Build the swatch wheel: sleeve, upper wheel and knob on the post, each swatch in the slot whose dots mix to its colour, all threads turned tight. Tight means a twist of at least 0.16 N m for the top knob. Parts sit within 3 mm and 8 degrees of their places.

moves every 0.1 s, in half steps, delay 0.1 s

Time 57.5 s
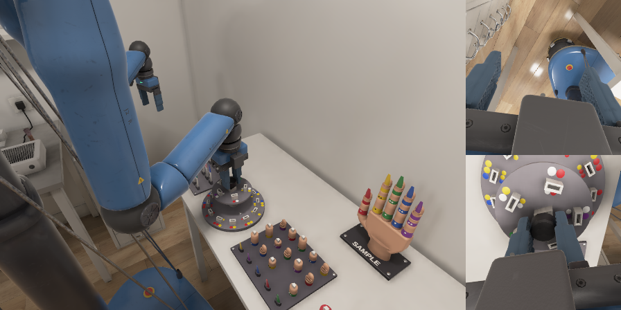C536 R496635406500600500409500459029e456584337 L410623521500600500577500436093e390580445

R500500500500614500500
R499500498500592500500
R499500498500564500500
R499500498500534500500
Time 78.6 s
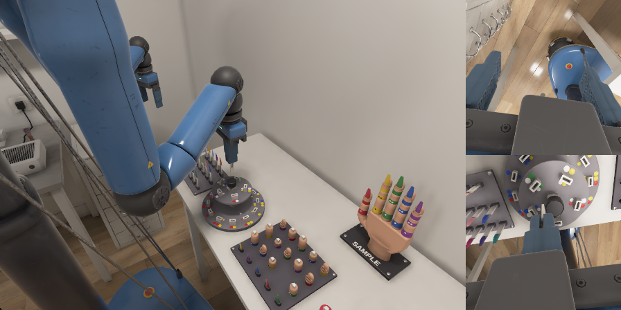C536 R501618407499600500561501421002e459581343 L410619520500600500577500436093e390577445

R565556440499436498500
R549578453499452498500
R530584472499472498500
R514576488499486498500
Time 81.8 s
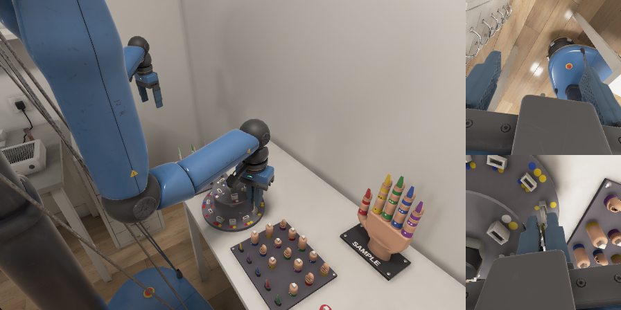C536 R513643396500600500586500450010e456580340 L410619521500600500577500436093e390577445

R500432500
R498434504500496500500
R492458514500492500500
R480480534500486500508
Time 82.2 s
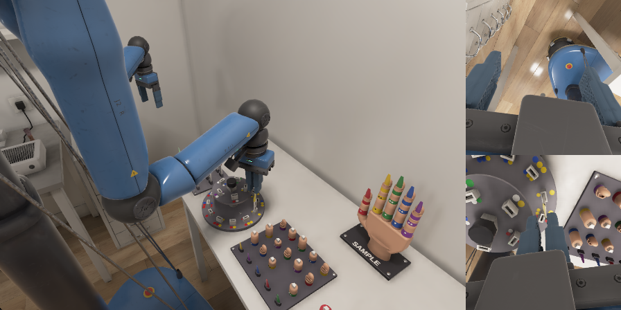C536 R512631398500600500588500452010e457581340 L410619520500600500577500436093e390577445

R466494558500476500500
R456498576501466502500
R447500588501460502500
R444500596500456500500
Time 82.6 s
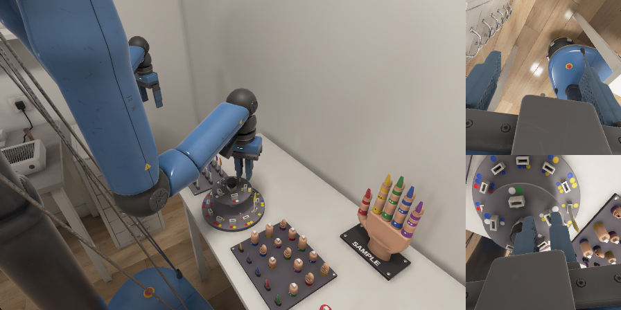C536 R502630413500600500597500474018e461581346 L410619520500600500577500436093e390577445

R443500597500456500500
R441500598501456502500
R441500598501456502500
R444498599501456502500
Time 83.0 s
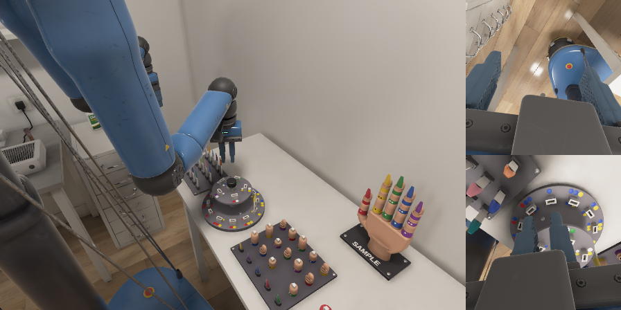C536 R490630435500600499600500508018e465579359 L410619521500600500577500436093e390577445

R444498599501456502500
R445500593501458502500
R450500586502460499500
R459506569502468499500
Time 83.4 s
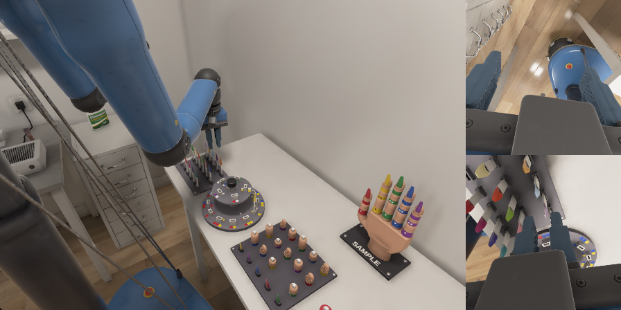C536 R478630455500600499592500539018e465574377 L410619521500600500577500436093e390577445

R470516549501478502500
R484532528501486502500
R493548511
R498554501
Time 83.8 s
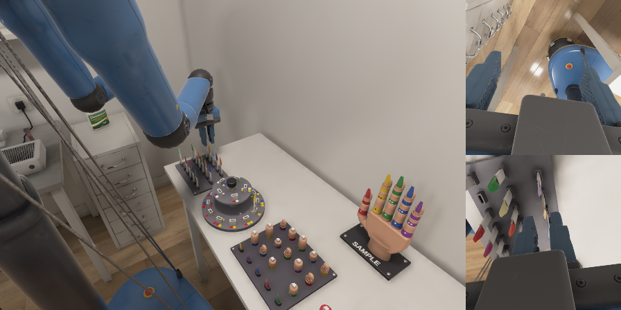C536 R473637463500600499587500550018e464571384 L410619521500600500577500436093e390577445

R502550499
R502538499
R500524500
R500512500
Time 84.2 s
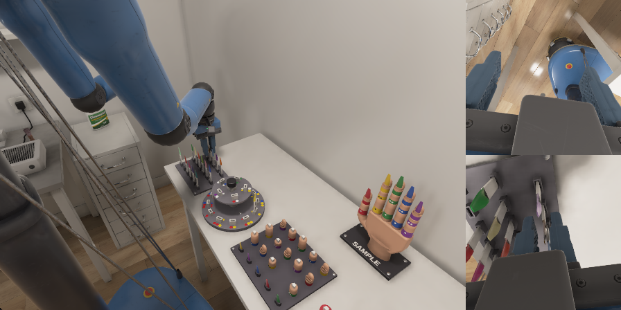C536 R473645463500600500587500550018e464570385 L410619521500600500577500436093e390577445

R500504500
hold
hold
R500500500500500500482
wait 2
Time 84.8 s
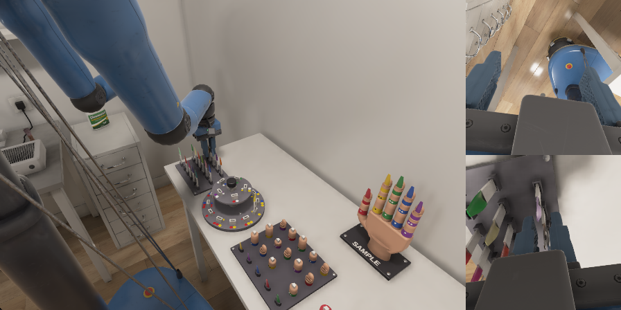C536 R473647463500600500587500550018e464570385 L410619520500600500577500436093e390577445

hold
hold
hold
R500490500
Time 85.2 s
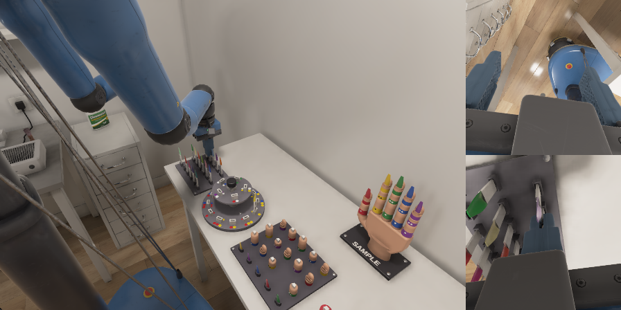C536 R473646463500600500587500550002e464570385 L410619521500600500577500436093e390577445

R500476500
R499454498
R501428497
R504412491500494500500
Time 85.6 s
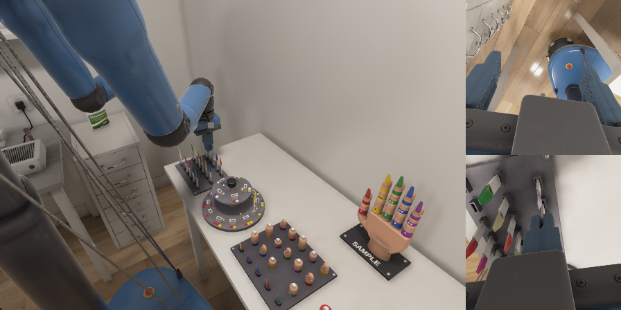C536 R473636463500600500587500550002e464571383 L410619521500600500577500436093e390577445

R510406478500486500500
R520418454500472500500
R529440430498458501500
R537464412497448499500
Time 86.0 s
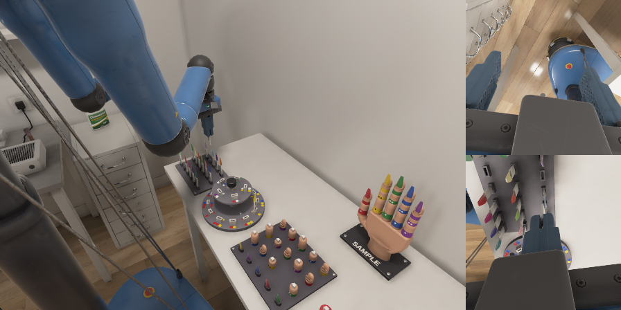C536 R477619453500600501575500566002e465575375 L410619521500600500577500436093e390577445

R541484403499440498500
R544498399500438500500
R544502399498438501500
R544502399497438499500
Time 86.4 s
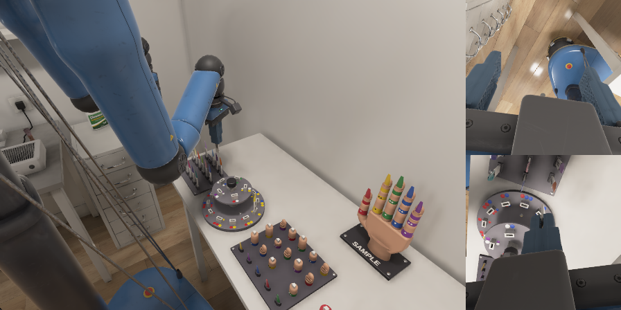C536 R487617432499600501538500592002e464579358 L410619520500600500577500436093e390577445

R545500401499438498500
R545500401499438498500
R544502399499438498500
R542510400499440498500
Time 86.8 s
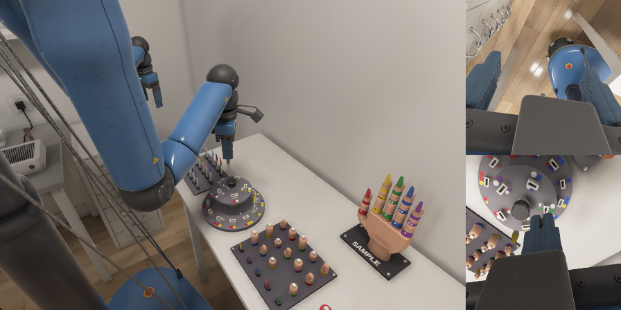C536 R496617410500600501492499600002e459581343 L410619521500600500577500436093e390577445

R542524405499442498500
R538546416499448498500
R528572436499460498500
R519582457497472499500
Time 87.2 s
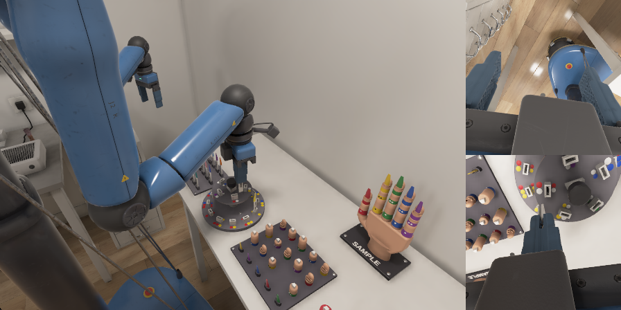C536 R504627392500600500456499590002e451580334 L410619520500600500577500436093e390577445

R510578478499486498500
R504562491500494500500
R501540497
R500520500
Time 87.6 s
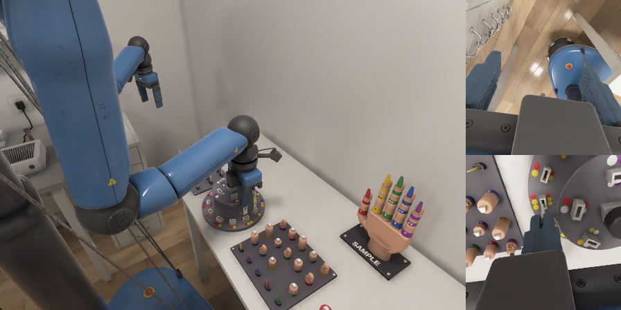C536 R506640389500600500450500586002e449579333 L410619521500600500577500436093e390577445

hold
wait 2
R500500500
R500502500
R501506502
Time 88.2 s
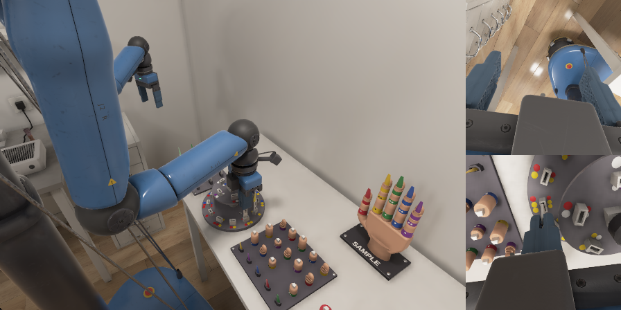C536 R506641389500600500450500586002e449579333 L410619520500600500577500436093e390577445

R501508502
R500508500
R499508498
R499510498
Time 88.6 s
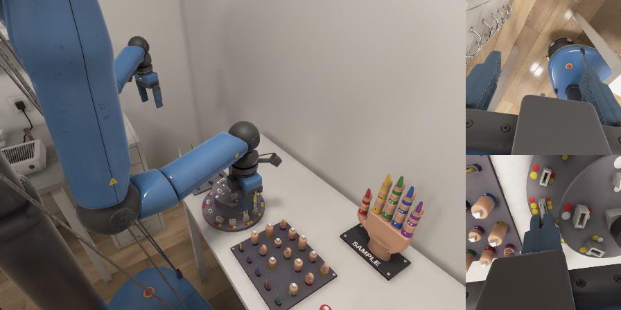C536 R506643389500600500450500586002e449579333 L410619521500600500577500436093e390577445

R500510500
R500508500
R500508500
R500506500
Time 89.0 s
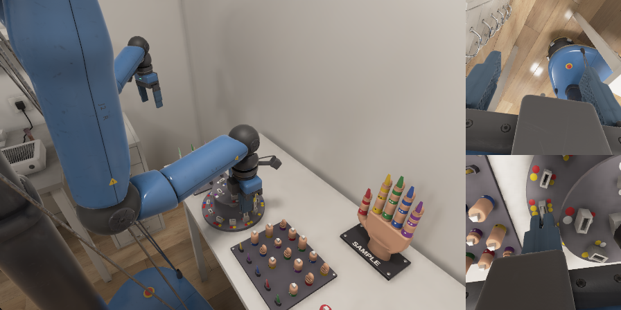C536 R506645389500600500450500586002e449580333 L410619521500600500577500436093e390577445

hold
hold
R499500498500500500510
R499500498500500500508
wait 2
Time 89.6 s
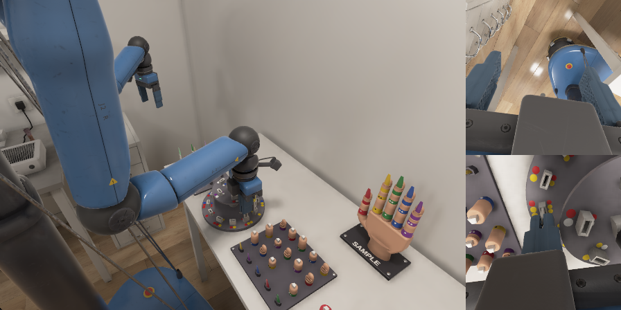C536 R506646389500600500450500586007e449579333 L410619521500600500577500436093e390577445

R500498500
R500484500
R501466502
R500442500
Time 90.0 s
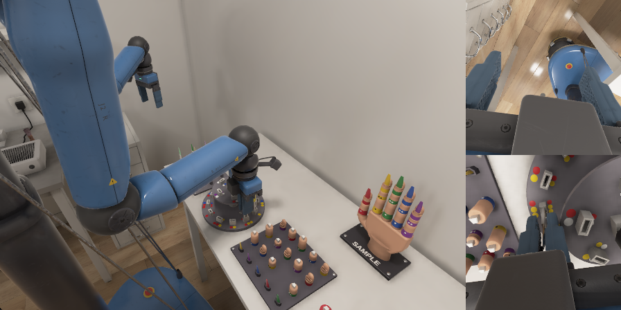C536 R506643389500600500450500586010e449579333 L410619520500600500577500436093e390577445

R499426503500502500500
R494434510500508500500
R491454524500520500508
R481476548500542500500
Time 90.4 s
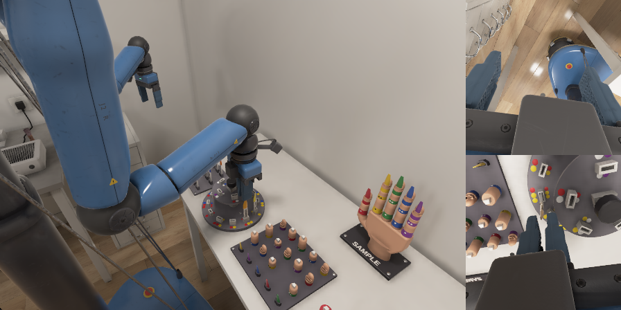C536 R505629391500600500454500589010e451580334 L410619520500600500577500436093e390577445

R473492573500562500500
R466500591500576500500
R462500600501584502500
R460500603501588502500
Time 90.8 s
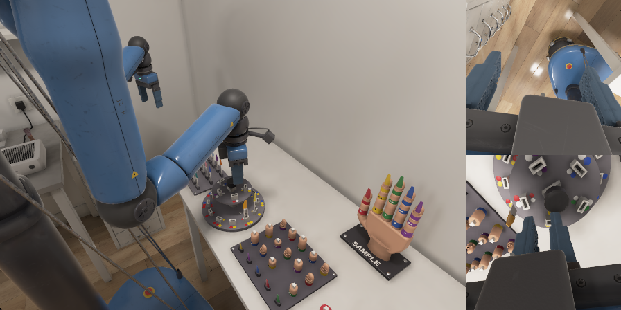C536 R498628408501600500501500600018e458581342 L410619520500600500577500436093e390577445

R458500604500590500500
R459500602500588500500
R461498598501586502500
R467500583503572501500
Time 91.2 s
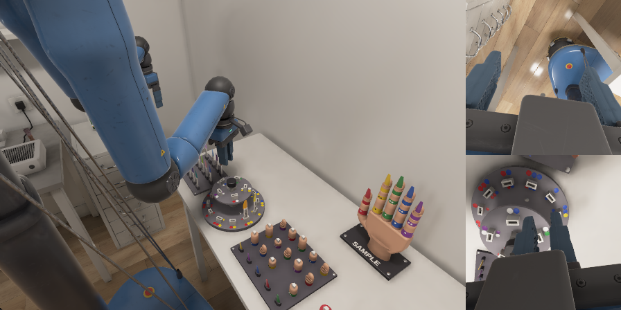C536 R489628430500600499563500578018e464579358 L410619521500600500577500436093e390577445

R475506565503554501500
R487528537501534502500
R496552516500516500500
R498568504
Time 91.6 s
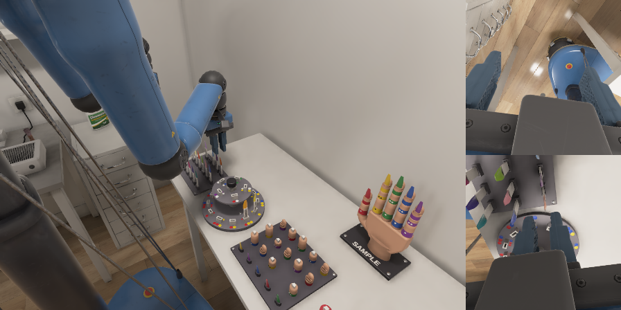C536 R485632442500600499586500551018e465578365 L410619521500600500577500436093e390577445

R500570500
R499554498
R500532500
R500516500
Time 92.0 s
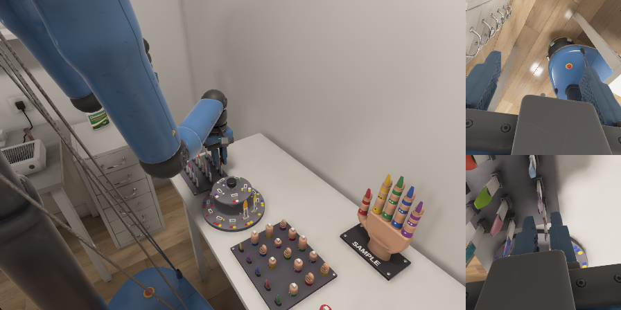C536 R485645442500600499587500550018e465578366 L410619520500600500577500436093e390577445

hold
hold
hold
hold
R499500498500502500482
